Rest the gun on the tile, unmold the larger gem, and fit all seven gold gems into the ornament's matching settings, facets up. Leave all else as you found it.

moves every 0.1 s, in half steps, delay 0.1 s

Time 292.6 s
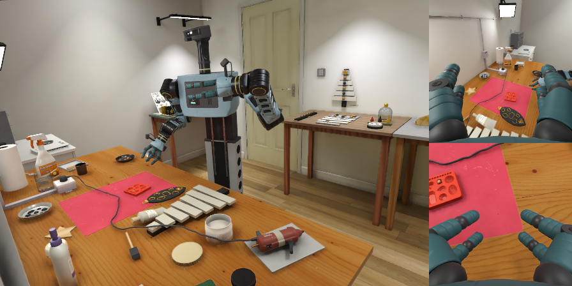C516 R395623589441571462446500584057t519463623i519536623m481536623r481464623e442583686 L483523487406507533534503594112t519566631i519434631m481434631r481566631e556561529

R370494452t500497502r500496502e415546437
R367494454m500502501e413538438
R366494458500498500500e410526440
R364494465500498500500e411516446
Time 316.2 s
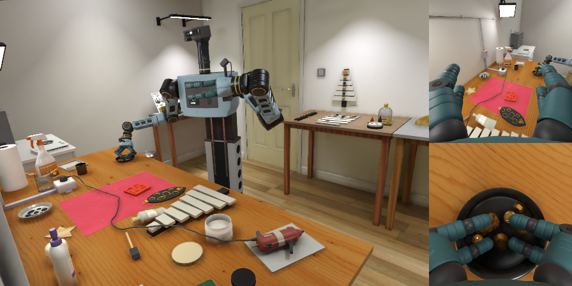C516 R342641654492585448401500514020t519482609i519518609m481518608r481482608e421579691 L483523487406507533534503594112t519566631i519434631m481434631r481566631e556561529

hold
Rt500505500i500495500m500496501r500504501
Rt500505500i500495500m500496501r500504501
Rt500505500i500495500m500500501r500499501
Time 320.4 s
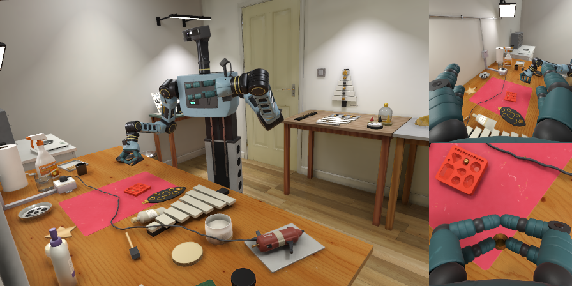C516 R379624573492585448401500515000t519493608i519507608m481514608r481485608e416593669 L483523487406507533534503594112t519566631i519434631m481434631r481566631e556561529

R590498399
R594498400
R597498403e521518417
R600498408
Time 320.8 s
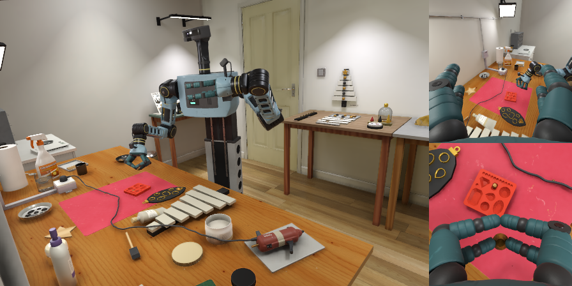C516 R394624556492585448401500515000t519493608i519507608m481514608r481485608e418598655 L483523487406507533534503594112t519566631i519434631m481434631r481566631e556561529

R603498411
R605498413
R608498416
R609500420
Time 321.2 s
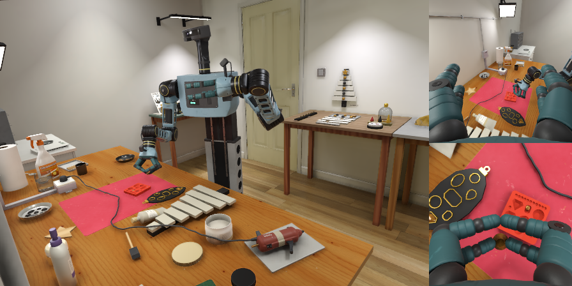C516 R411624540492585448401500515000t519493608i519507608m481514608r481485608e424600641 L483523487406507533534503594112t519566631i519434631m481434631r481566631e556561529

R610504423
R609512429e543490435
R599530436
R586544448
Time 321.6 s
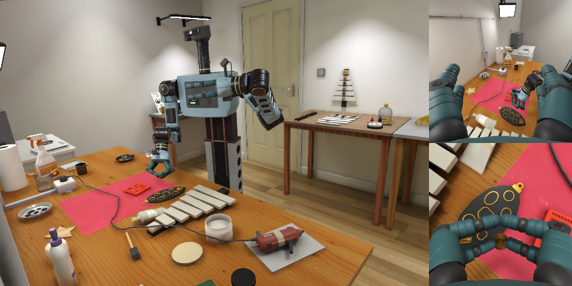C516 R429625527492585448401499515000t519493608i519507608m481514608r481485608e432600629 L483523487406507533534503594112t519566631i519434631m481434631r481566631e556561529

R566548461e513492466
R548540473e494494476
R526526486e486496484
hold
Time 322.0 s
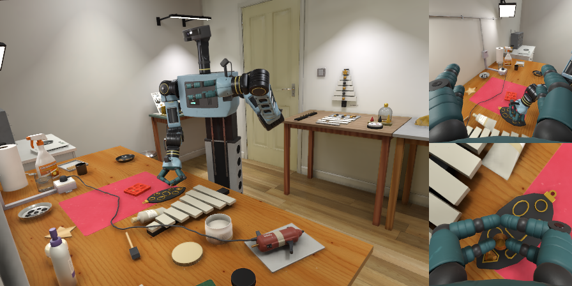C516 R442632519492585448401499515000t519493608i519507608m481514608r481485608e435598622 L483523487406507533534503594112t519566631i519434631m481434631r481566631e556561529

hold
R499502504
hold
hold
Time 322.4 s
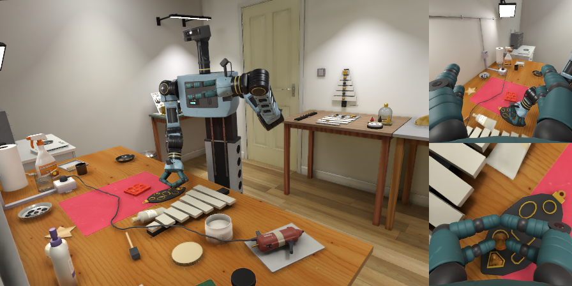C516 R443633518492585448401500514000t519493608i519507608m481514608r481485608e434598621 L483523487406507533534503594112t519566631i519434631m481434631r481566631e556561529

hold
hold
R497498503
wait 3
R499514504
R499526504
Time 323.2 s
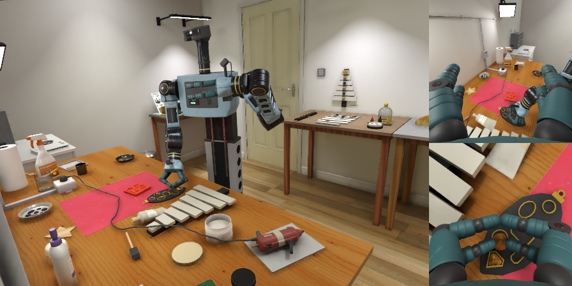C516 R443633518492585448401500514000t519493608i519507608m481514608r481485608e434598622 L483523487406507533534503594112t519566631i519434631m481434631r481566631e556561529

R499532504
R500528502498498500500
R500518502
hold
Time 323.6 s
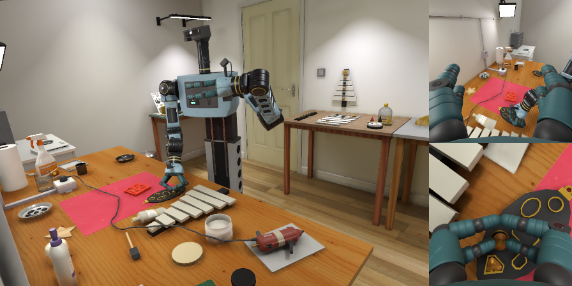C516 R443638518492585448401500514000t519493608i519507608m481514608r481485608e434598622 L483523487406507533534503594112t519566631i519434631m481434631r481566631e556561529

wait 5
R500498502
hold
hold
R500498502t500499500i500501499
Rt500495501i500505501m500501500r500499500
Rt500490501i500510501m500504501r500497501
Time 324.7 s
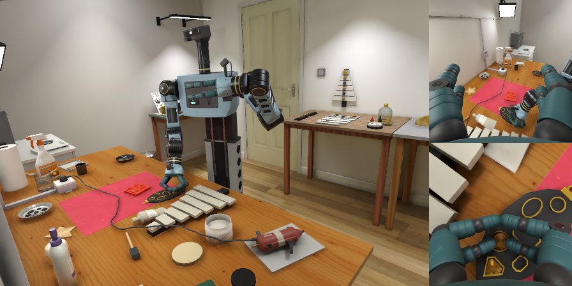C516 R443639518493585447401500514000t519493608i519508608m481514608r481485608e434598623 L483523487406507533534503594112t519566631i519434631m481434631r481566631e556561529

Rt500490501i500510501m500505501r500496501
Rt500493500
Ri500504500m500502500
hold
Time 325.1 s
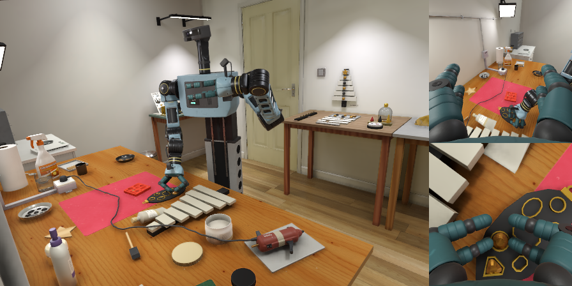C516 R443639518493585447401500514020t519482609i519518609m481519609r481482609e434598623 L483523487406507533534503594112t519566631i519434631m481434631r481566631e556561529

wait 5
R500490502
R500474502
R500462502
R500456502
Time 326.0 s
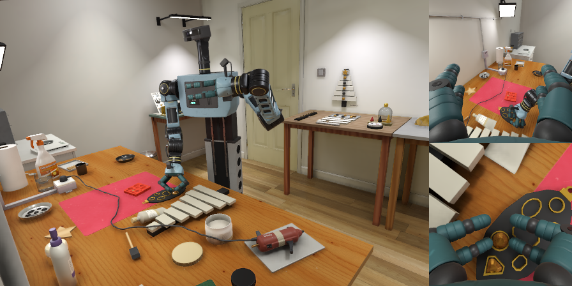C516 R443638518493585447401500514021t519481609i519519609m481519609r481481609e434598622 L483523487406507533534503594112t519566631i519434631m481434631r481566631e556561529

R499464504
hold
hold
hold
